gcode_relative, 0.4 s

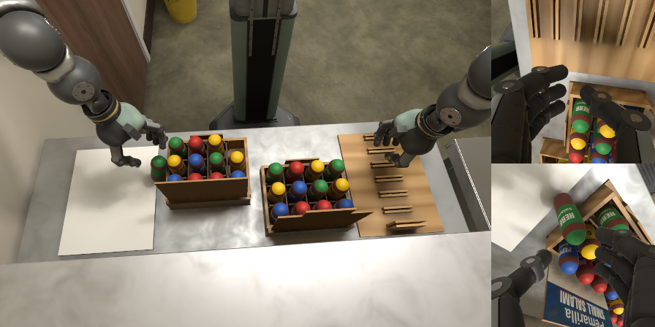R 464 -344 173, 8 18 -98, -77 64 6, 48, tips 0 -33 145, 23 32 147, 0 32 147, -23 32 147. L 500 229 172, -15 0 -99, 99 -2 -15, 15, tips 0 17 145, 23 -15 146, 0 -15 146, -23 -15 146. Base. Camera 767 -141 769, -39 4 -92, 8 100 1

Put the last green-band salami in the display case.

T1 G91 G1 X2.2 Y4.3 Z-2.2 A-1.2 B2.7 C16.0 S48.0
T2 G91 G1 X0.0 Y0.0 Z0.0 A0.0 B0.0 C0.0 S15.0
